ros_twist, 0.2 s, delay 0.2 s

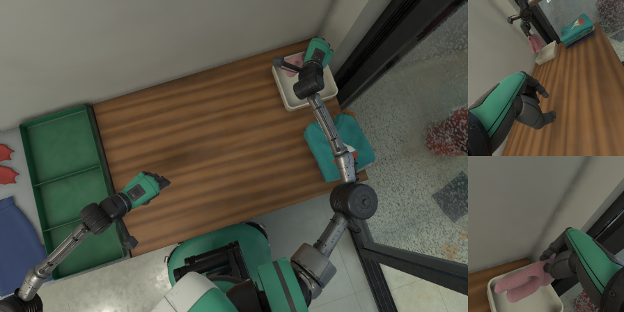R 692 -533 234, 40 -12 -91, 61 -71 36, 0, tips 3 37 123, 18 50 125, 6 45 63, -10 43 56, -22 42 51. L 428 34 200, 8 -23 -97, -37 90 -24, 17, tips 15 -24 124, 15 -70 125, 6 -43 74, -10 -40 66, -21 -39 60. Base. Camera 301 -155 1164, 16 -5 -99, -32 -95 0

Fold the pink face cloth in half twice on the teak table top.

right_twist: {linear: {x: -0.037, y: 0.142, z: 0.011}, angular: {x: 0.00, y: 0.04, z: 0.56}}
right_gripper: {position: 0.000}
right_thumb: {thumb_x: 0.000, thumb_y: 0.000, thumb_z: 0.000}
right_index: {index_x: 0.000, index_y: 0.000, index_z: 0.000}
right_middle: {middle_x: 0.000, middle_y: 0.000, middle_z: 0.000}
right_ring: {ring_x: 0.000, ring_y: 0.000, ring_z: 0.000}
right_little: {little_x: 0.000, little_y: 0.000, little_z: 0.000}
left_twist: {linear: {x: -0.005, y: 0.042, z: -0.035}, angular: {x: 0.00, y: 0.00, z: -0.05}}
left_gripper: {position: 0.017}
left_thumb: {thumb_x: 0.000, thumb_y: 0.000, thumb_z: 0.000}
left_index: {index_x: 0.000, index_y: 0.000, index_z: 0.000}
left_middle: {middle_x: 0.000, middle_y: 0.000, middle_z: 0.000}
left_ring: {ring_x: 0.000, ring_y: 0.000, ring_z: 0.000}
left_little: {little_x: 0.000, little_y: 0.000, little_z: 0.000}
cmd_vel: {linear: {x: 0.000, y: 0.000}, angular: {z: 0.00}}
